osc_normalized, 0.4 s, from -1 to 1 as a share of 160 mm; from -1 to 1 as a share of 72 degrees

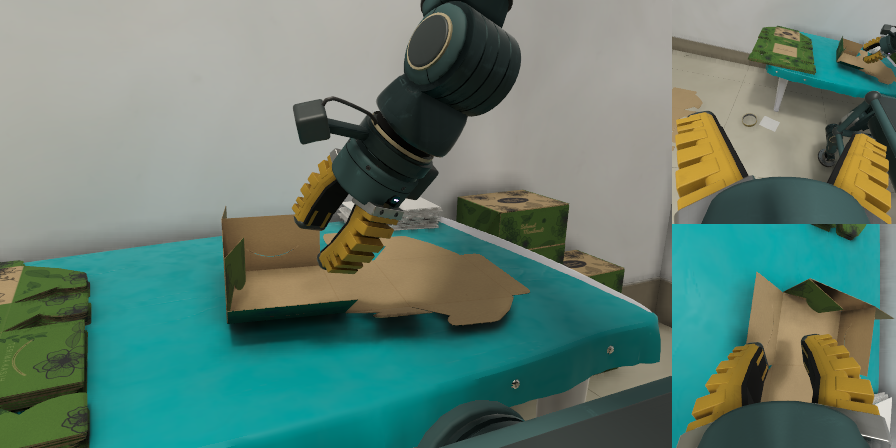R 91 -486 447, 41 -44 -80, 11 -84 53, 34. L 463 58 572, -2 -92 -39, -100 0 5, 87. Camera 277 -23 604, -38 -88 -28, -92 39 -1

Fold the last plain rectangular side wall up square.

[0.003, 0.095, -0.131, 0.007, -0.056, -0.180, 0.27, 0.000, 0.000, 0.000, 0.000, 0.000, 0.000, -1.00]
